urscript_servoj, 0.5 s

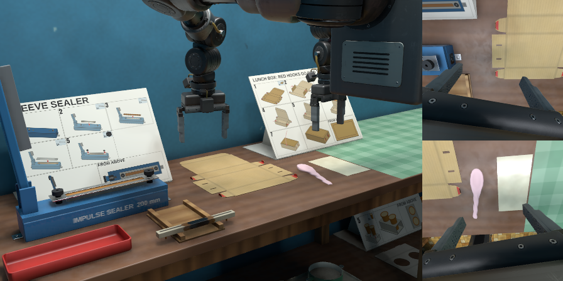R joints 91 35 -110 112 -72 -5 164, 460 -238 152, -2 1 -100, 4 -100 -1, 110. L joints 96 11 -119 81 -61 6 140, 591 131 160, 7 -1 -100, -36 -93 -2, 110. Torso joints 814. Base. Camera -427 885 498, 76 -59 -27, -62 -79 -4
servoj([1.5845, 0.6060, -1.9158, 1.9582, -1.2499, -0.0909, 2.8626]) # right
rq_move(0) # right
servoj([1.6762, 0.1968, -2.0827, 1.4111, -1.0698, 0.1116, 2.4384]) # left
rq_move(0) # left
set_torso([0.814])
set_base([0.000, 0.000, 0.0000])

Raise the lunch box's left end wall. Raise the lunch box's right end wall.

servoj([1.5976, 0.3141, -1.9070, 1.5961, -1.2340, -0.0380, 2.7362]) # right
servoj([1.6801, 0.1981, -2.0805, 1.4161, -1.0720, 0.1120, 2.4408]) # left
set_torso([0.812])
set_base([0.000, 0.000, -0.0005])
